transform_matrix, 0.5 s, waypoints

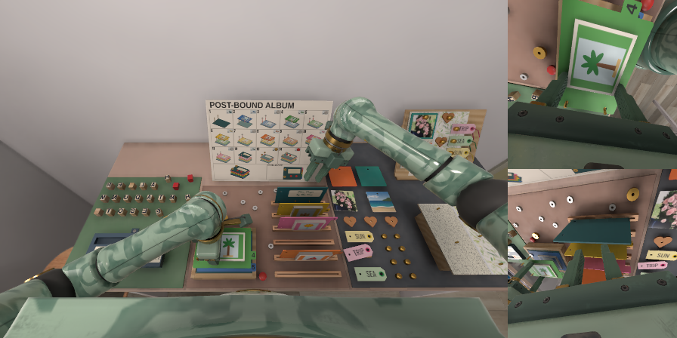R 452 -178 950, -21 27 -94, 8 -95 -29, 29. L 271 104 882, 0 2 -100, -100 -1 0, 75. Base. Head 0 54. Camera 106 0 1473, 58 0 -81, 0 -100 0
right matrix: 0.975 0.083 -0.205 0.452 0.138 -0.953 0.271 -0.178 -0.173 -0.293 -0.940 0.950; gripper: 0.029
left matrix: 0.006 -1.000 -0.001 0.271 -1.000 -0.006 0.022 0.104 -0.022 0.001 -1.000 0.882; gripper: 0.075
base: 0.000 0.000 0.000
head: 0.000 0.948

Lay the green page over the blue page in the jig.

right matrix: 0.990 0.011 -0.144 0.473 0.013 -1.000 0.011 -0.190 -0.143 -0.013 -0.990 0.931
left matrix: 0.004 -1.000 -0.003 0.271 -1.000 -0.004 0.010 0.104 -0.010 0.003 -1.000 0.880; gripper: 0.060
head: 0.002 0.947
